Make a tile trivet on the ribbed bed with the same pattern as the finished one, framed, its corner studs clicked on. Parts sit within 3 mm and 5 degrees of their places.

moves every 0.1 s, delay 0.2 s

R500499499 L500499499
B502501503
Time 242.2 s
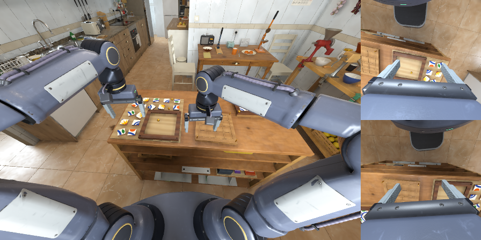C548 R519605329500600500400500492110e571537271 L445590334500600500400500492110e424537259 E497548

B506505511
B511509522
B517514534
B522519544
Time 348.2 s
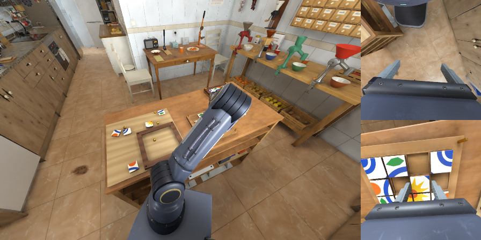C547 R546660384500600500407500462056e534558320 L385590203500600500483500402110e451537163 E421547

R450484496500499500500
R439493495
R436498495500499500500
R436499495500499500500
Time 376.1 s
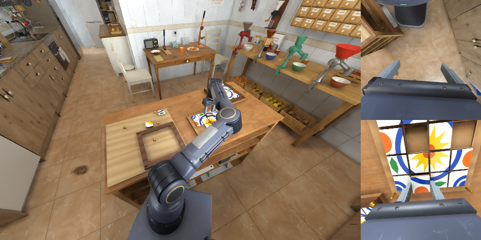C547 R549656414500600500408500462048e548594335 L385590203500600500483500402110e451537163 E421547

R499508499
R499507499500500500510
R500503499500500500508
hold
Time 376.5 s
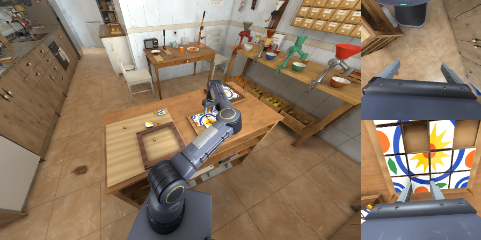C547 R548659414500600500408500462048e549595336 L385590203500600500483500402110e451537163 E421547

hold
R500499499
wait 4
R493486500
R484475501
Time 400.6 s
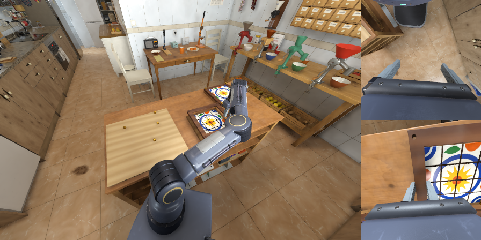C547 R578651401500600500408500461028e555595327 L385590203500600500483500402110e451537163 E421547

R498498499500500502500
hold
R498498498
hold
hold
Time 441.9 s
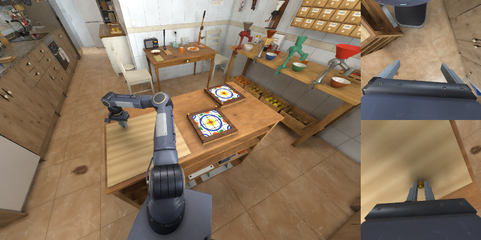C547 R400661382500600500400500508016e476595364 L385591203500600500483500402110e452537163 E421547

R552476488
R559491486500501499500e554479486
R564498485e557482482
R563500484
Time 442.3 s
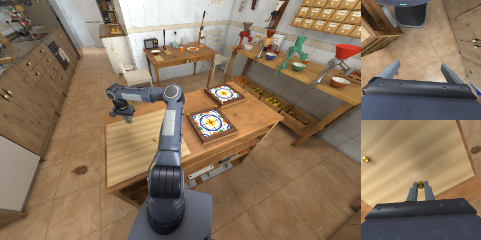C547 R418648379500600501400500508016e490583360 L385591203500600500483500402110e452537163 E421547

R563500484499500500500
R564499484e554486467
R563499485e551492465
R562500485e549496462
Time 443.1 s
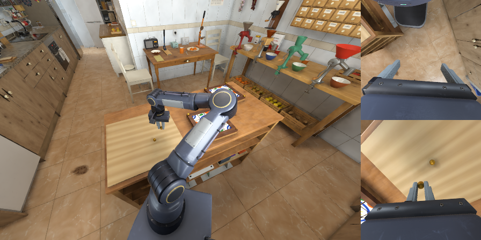C547 R471648367500600500400500508016e537572334 L385590203500600500483500402110e452537163 E421547

R562500485e535513449
R562499486e529514448
R562499486e524515448
R563500485e519515448
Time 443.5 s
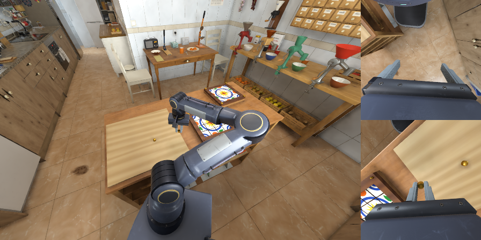C547 R498648362500600500400500508016e555577313 L385590203500600500483500402110e451537163 E421547

R562501485500501499500e514515452
R557503487e510515459
R543511490
R523517494
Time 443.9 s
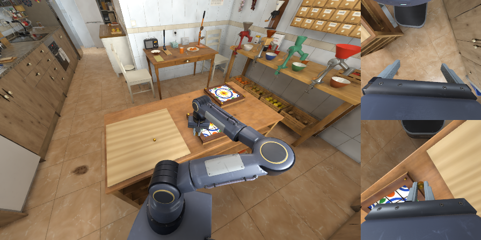C547 R525648356500600500400500509016e564584291 L385590203500600500483500402110e451537163 E421547

R510513498
R502504500500500500500
hold
hold
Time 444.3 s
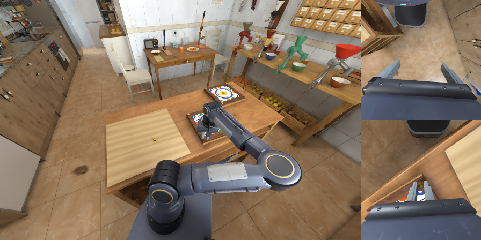C547 R535653354500600500400500509016e566589283 L385590203500600500483500402110e451537163 E421547

hold
hold
R499500500
hold
R499500500
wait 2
R500502500
R500504500
R500504499
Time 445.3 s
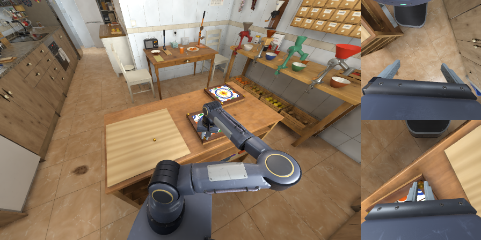C547 R534653355500600500400500509016e566589283 L385590203500600500483500402110e451537163 E421547

R500504499
R500505500
R500505500e498495501
R500503500
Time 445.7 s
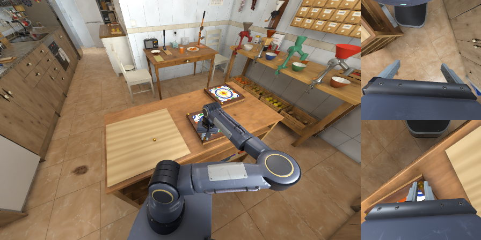C547 R534655354500600500400500509016e566589284 L385590203500600500483500402110e451537163 E421547

hold
hold
R500500500500500500510
R500500500500500500507
hold
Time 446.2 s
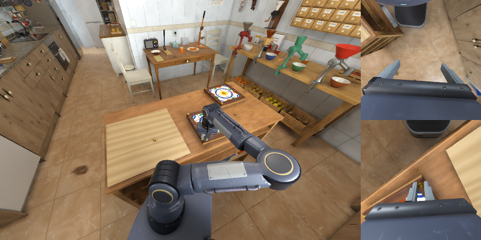C547 R534657355500600500400500509016e566588284 L385590203500600500483500402110e451537163 E421547

R500499499
R500498499
R500492499
R500487499
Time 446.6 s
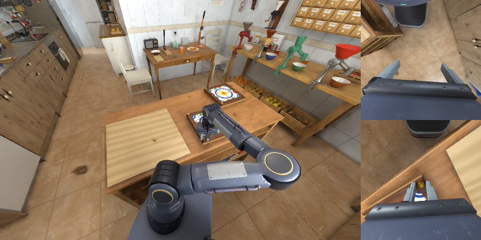C547 R534657355500600500400500509026e566588284 L385590203500600500483500402110e451537163 E421547

R500489499
hold
hold
R499500499500500500477
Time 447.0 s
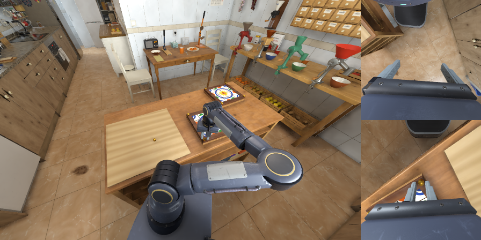C547 R534653354500600500400500509023e565586283 L385590203500600500483500402110e451537163 E421547

hold
hold
R500500500
hold
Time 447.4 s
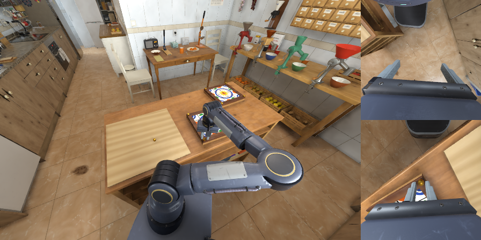C547 R534653354500600500400500509018e565586283 L385590203500600500483500402110e451537163 E421547

hold
hold
R500504500
R500508500
R500508500
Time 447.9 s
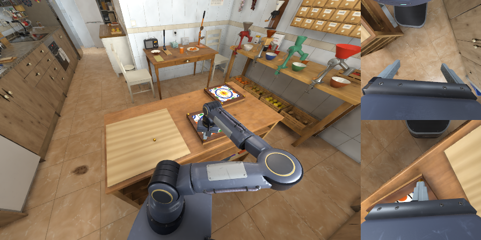C547 R534653354500600500400500509000e565586283 L385590203500600500483500402110e451537163 E421547

R500509499
R500512499
R500514499
R500515499e503510502
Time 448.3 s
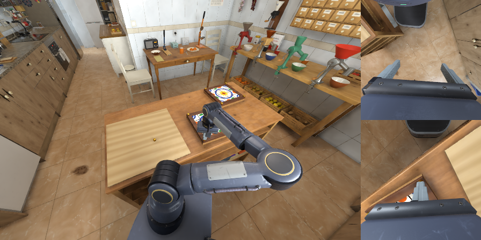C547 R534655355500600501400500509000e566587284 L385591204500600500483500402110e452537164 E421547

hold
hold
hold
R500506499
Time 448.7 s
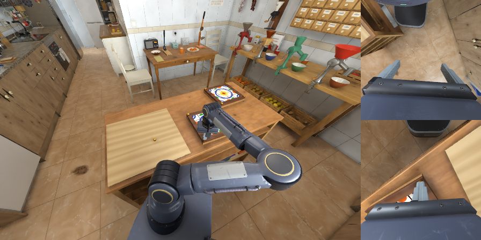C547 R534655355500600501400500509000e566587284 L385591204500600500483500402110e452537164 E421547

R500498499499500500525
R500496499
hold
hold
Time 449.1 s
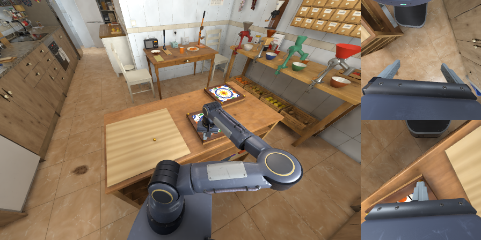C547 R534654354500600500400500509000e565586283 L385590203500600500483500402110e451537163 E421547

R500499500
hold
R500501500
R500506500
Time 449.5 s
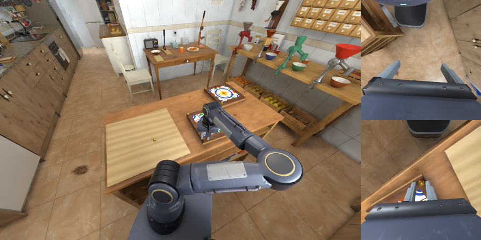C547 R534653354500600500400500509025e565586283 L385590203500600500483500402110e451537163 E421547

R500511500
R499509500
hold
R500500500
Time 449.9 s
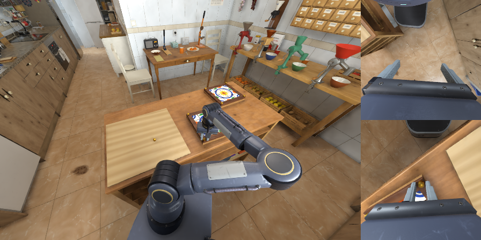C547 R534656354500600500400500509025e565587284 L385590203500600500483500402110e451537163 E421547

R500500500500500500475
hold
hold
hold
hold
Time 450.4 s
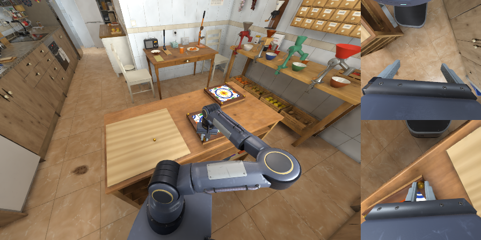C547 R534657355500600500400500509017e566587284 L385590203500600500483500402110e451537163 E421547

hold
R500498499
R500497499
hold
hold
R500497499500500500512
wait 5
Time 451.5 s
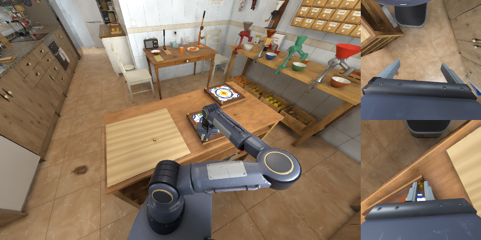C547 R534657354500600500400500509019e566587284 L385590203500600500483500402110e451537163 E421547

R500500500
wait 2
R491489500e499497503
R480479501e496489507
R461483502e494485519
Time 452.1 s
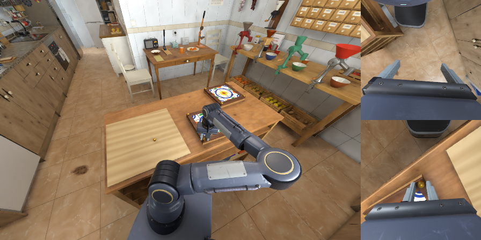C547 R534656355500600500400500509028e565587284 L385590203500600500483500402110e451537163 E421547

R444493503e492485532
R436499504500501500500e488485542
R436500503e483483546
R434499503e478482550
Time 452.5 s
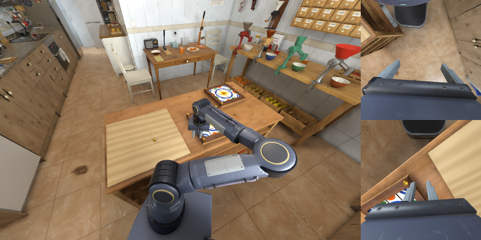C547 R519651355501600500400501509028e563582292 L385590203500600500483500402110e451537163 E421547

R435499503e472482552
R436500503500501501500e466483552
R435500504e459483551
R436503504e454485548
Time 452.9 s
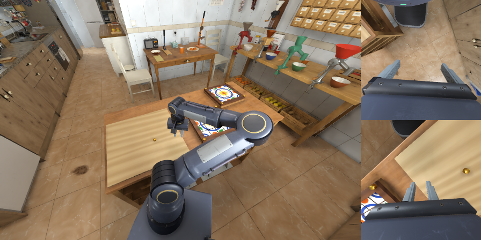C547 R491650356501600500401501510028e553574313 L385590203500600500483500402110e452537163 E421547

R439507503e451489545
R454512502e461497535
R470516502
R487512501
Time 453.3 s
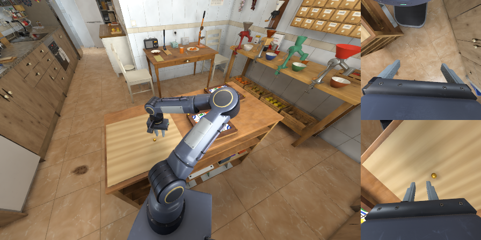C547 R464652357501600500401501511028e533567333 L385591203500600500483500402110e452537163 E421547

R497504500
R501500499
hold
R501499499500501500500
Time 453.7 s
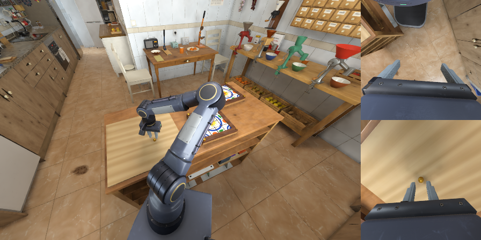C547 R456657358500600500401500511028e526568340 L385590203500600500483500402110e452537163 E421547

hold
R500505499
R500515499
R500520499
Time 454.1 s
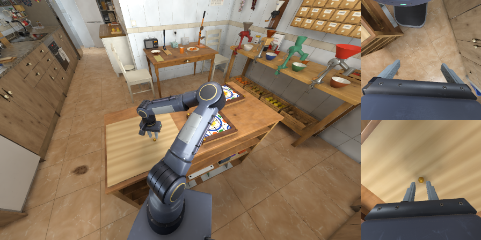C547 R456657358500600500401500512028e526568340 L385590203500600500483500402110e452537163 E421547

R500518500
R500511499
hold
R501500499
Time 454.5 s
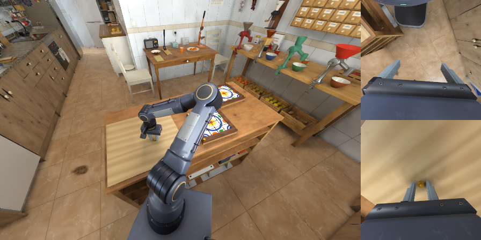C547 R456665358500600500401500512028e524571343 L385590203500600500483500402110e452537163 E421547

hold
R501499500500500500472
hold
R500499499
hold
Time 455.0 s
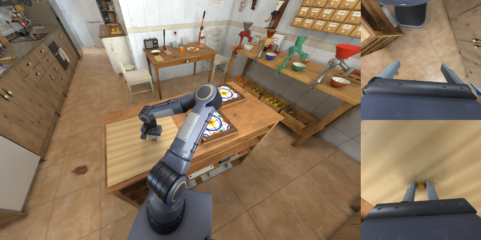C547 R456666358500600500401500512028e524571343 L385590203500600500483500402110e452537163 E421547

hold
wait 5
R502499499
hold
hold
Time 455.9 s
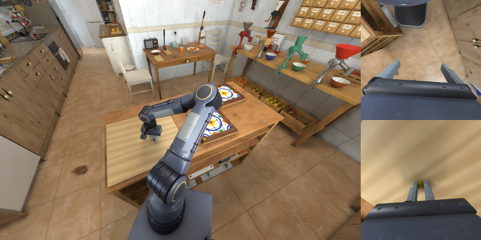C547 R456666357500600500401500512016e524571344 L385590203500600500483500402110e452537163 E421547

hold
R502482500e505494492
R506465500e510487481
R520458501e522486470
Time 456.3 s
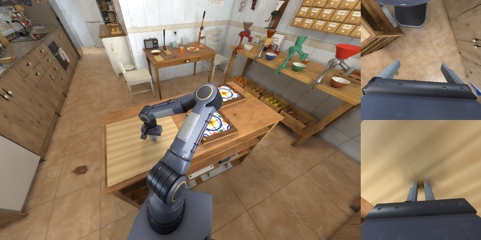C547 R456666357500600500401500512016e524571343 L385590203500600500483500402110e452537163 E421547

R537463503e533493464
R551476505e541503462
R559491507e542512463
R563499507e539516463
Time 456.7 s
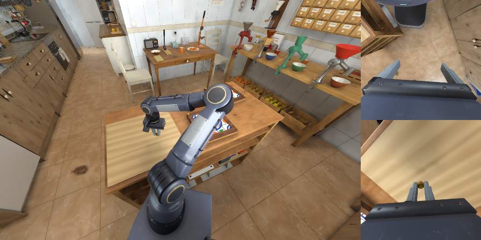C547 R464650359500600500401500512016e534566332 L385590203500600500483500402110e452537163 E421547

R565500507e535517461
R562500507e528515463
R563500508e524515464
R564500507500501500500e520514466
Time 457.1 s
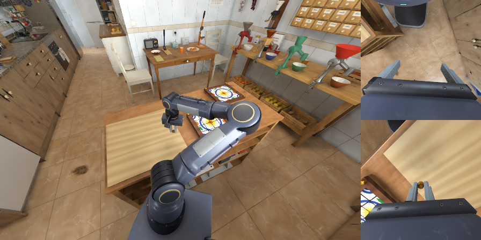C547 R490648362500600500401500512016e551573316 L385590203500600500483500402110e451537163 E421547

R562500507e515513472
R563499508e513514476
R563499508e510513481
R561500507e508512485
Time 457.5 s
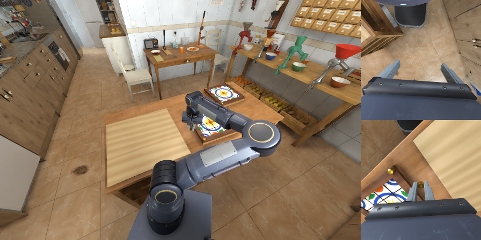C547 R517648366499600500401499513016e560579302 L385590203500600500483500402110e451537163 E421547

R561500507e506511490
R562500508e505511495
R562500508e504510500
R562499508e504511504
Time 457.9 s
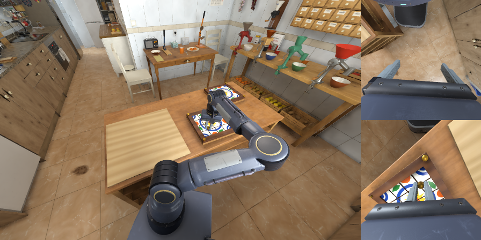C547 R544648370499600500401499513016e564585295 L385590203500600500483500402110e451537163 E421547

R561499508e503511509
R562501508500501499500e502513514
R557503508
R541510506
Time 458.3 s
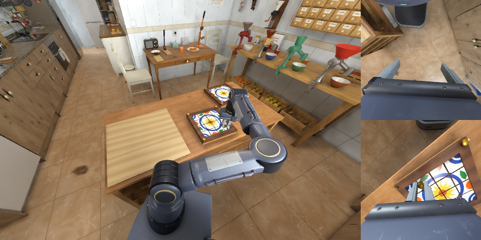C547 R571648374499600500401499513016e565590296 L385591203500600500482500402110e451537163 E421547

R522516504
R509512502
R501503501501500499500
hold
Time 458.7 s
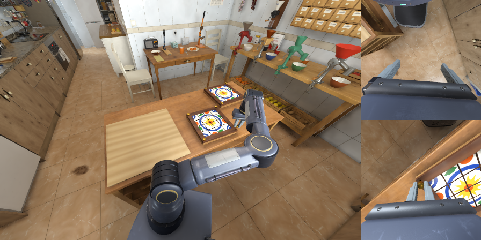C547 R589653377499600499401500514016e566596302 L385590203500600500483500402110e451537163 E421547

R499499500
hold
R498499501
R497500501
